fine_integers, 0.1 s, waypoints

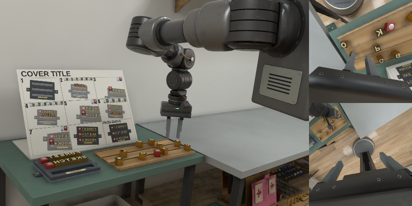R 317 7 451, 0 0 -100, 0 -100 0, 110. L 545 168 62, -1 0 -100, 31 95 0, 29. Camera -509 710 430, 90 -39 -21, -37 -92 10
31718,714,45114,31415,-22,-4,11000,54473,16760,6166,-4982,-30934,-31,2879

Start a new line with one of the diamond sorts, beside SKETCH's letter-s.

31729,771,45125,31417,-27,0,11000,55312,13831,5527,-4179,-31129,-89,2979
